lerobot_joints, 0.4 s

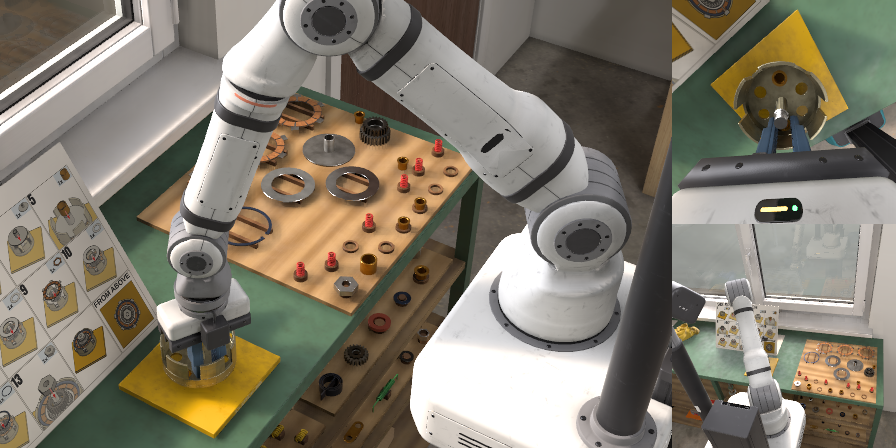R joints -31 42 120 -1 18 62, 445 226 54, 1 0 -100, -50 -86 0, 18. Torso joints 532. Base. Camera -191 1011 1192, 37 -65 -66, -86 -51 2
{"j1.pos": -30.5, "j2.pos": 41.5, "j3.pos": 120.2, "j4.pos": -0.9, "j5.pos": 18.0, "j6.pos": 61.7, "grip.pos": 16, "t1.pos": 532.5, "forward.pos": 0.0, "left.pos": 0.0, "turn_left.pos": 0.0}

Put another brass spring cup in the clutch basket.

{"j1.pos": -30.5, "j2.pos": 41.9, "j3.pos": 120.2, "j4.pos": -1.0, "j5.pos": 17.7, "j6.pos": 61.7, "grip.pos": 30, "t1.pos": 532.5, "forward.pos": 0.0, "left.pos": 0.0, "turn_left.pos": 0.0}
